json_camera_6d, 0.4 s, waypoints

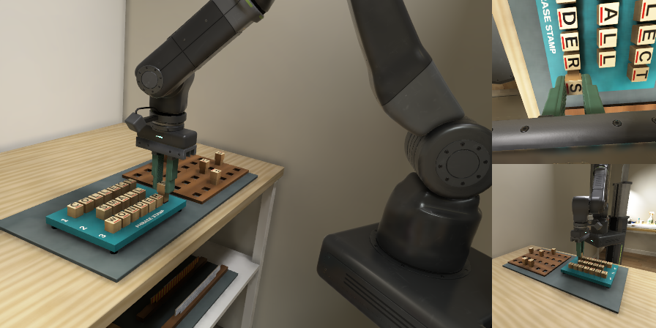R -167 41 806, -13 93 34, -90 -25 35, 19. Base. Camera 403, 13 -93 -34
{"arm": {"position": [-0.167, 0.041, 0.806], "rotation": [-0.414, 0.262, -0.872, -0.902, -0.251, 0.352], "gripper": 0.019}, "base": [0.000, 0.000, 0.000]}

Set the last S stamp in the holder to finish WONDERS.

{"arm": {"position": [-0.169, 0.060, 0.812], "rotation": [-0.413, 0.262, -0.872, -0.902, -0.251, 0.352], "gripper": 0.000}, "base": [0.000, 0.000, 0.000]}
